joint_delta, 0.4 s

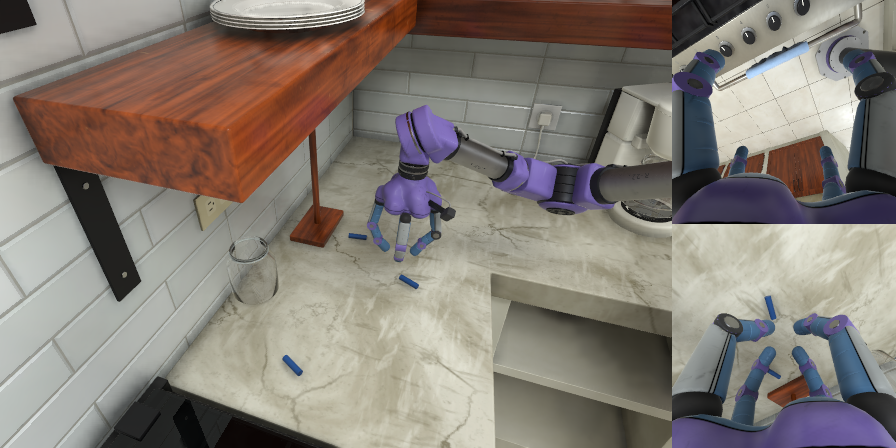R joints 19 50 106 121 -151 89, 523 -468 112, 8 6 -100, 98 -21 6, 43, tips 0 -32 179, 32 0 179, 0 31 179, -32 0 179. L joints -1 137 118 -70 81 -93, 444 406 299, 0 0 -100, 0 -100 0, 195, tips 0 110 179, 110 0 179, 0 -110 179, -110 0 179. Camera 660 270 726, 1 -80 -60, -100 1 -2

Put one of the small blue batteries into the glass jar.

R478503520540438455500t500500500i500500500m500500500r500500500 L500501500500500500500
